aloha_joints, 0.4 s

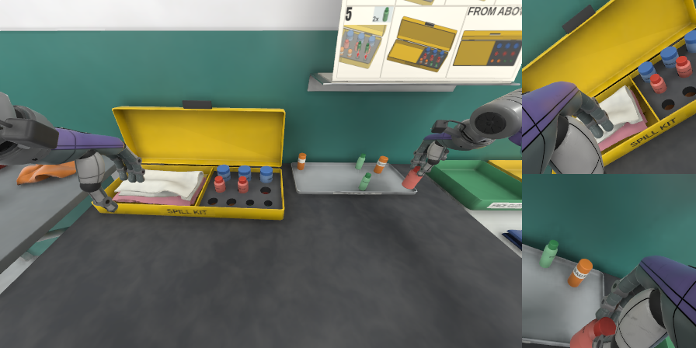R joints 120 70 -82 85 -115 65 -140, 604 -461 117, 2 -1 -100, 93 -38 2, 17, tips 15 28 124, 25 59 126, 6 61 125, -11 44 55. L joints 129 79 -73 136 -103 85 -124, 434 252 192, 0 0 -100, -100 1 0, 60, tips 15 -9 124, 21 -84 125, 4 -84 125, -13 -85 121. Torso joints 341. Base. Head 0 38. Camera 197 0 414, 79 0 -62, 0 -100 0
[2.248, 1.378, -1.272, 2.374, -1.798, 1.477, -2.161, 0.62, 0.015, -0.009, 0.124, 0.021, -0.084, 0.125, 0.004, -0.084, 0.125, -0.013, -0.085, 0.121, 2.094, 1.226, -1.434, 1.477, -2.011, 1.139, -2.435, 0.17, 0.015, 0.028, 0.124, 0.025, 0.059, 0.126, 0.006, 0.061, 0.125, -0.011, 0.044, 0.055, 0.341, 0.000, 0.000, 0.000, -0.002, 0.663]

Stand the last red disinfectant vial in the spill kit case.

[2.254, 1.376, -1.268, 2.373, -1.793, 1.482, -2.161, 0.63, 0.015, -0.009, 0.124, 0.021, -0.084, 0.125, 0.004, -0.085, 0.125, -0.013, -0.085, 0.121, 2.159, 1.206, -1.490, 1.701, -2.027, 1.208, -2.296, 0.02, 0.017, 0.039, 0.122, 0.023, 0.052, 0.124, 0.006, 0.056, 0.123, -0.011, 0.044, 0.055, 0.339, 0.000, 0.000, 0.000, -0.002, 0.663]
